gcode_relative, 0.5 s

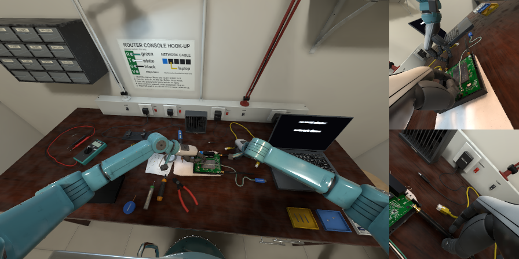R 527 -187 770, -1 -1 -100, 100 -2 -1, 6, tips 16 32 124, 15 63 126, 6 44 71. L 483 36 765, 4 -14 -99, -32 94 -15, 0, tips 33 -78 95, 28 -110 122, 5 -40 64. Base. Head 3 47. Camera 155 5 1343, 69 4 -73, 6 -100 0

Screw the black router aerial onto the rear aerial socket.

T1 G91 G1 X-2.7 Y1.0 Z1.7 A-0.4 B-25.2 C0.7 S5.3
T1 M100 (index) -0.1 -1.3 -0.4
T1 M100 (middle) 0.0 0.2 1.3
T2 M100 (index) 0.2 1.0 0.2
